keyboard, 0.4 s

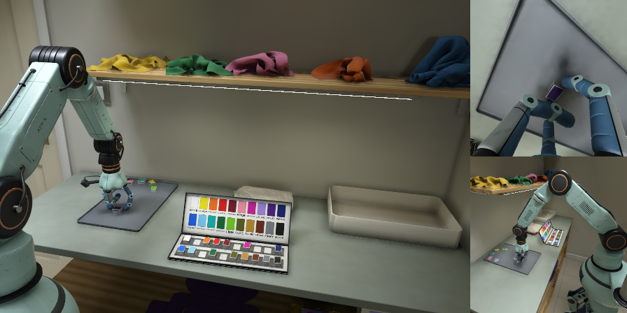R -418 634 1101, 0 100 -1, 13 1 99, 46, tips 0 28 102, 28 16 147, -28 16 147. Base. Camera 1476, 1 36 93, 100 -2 0

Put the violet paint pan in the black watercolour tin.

> x13 index -8 -5 0 middle 9 -5 0
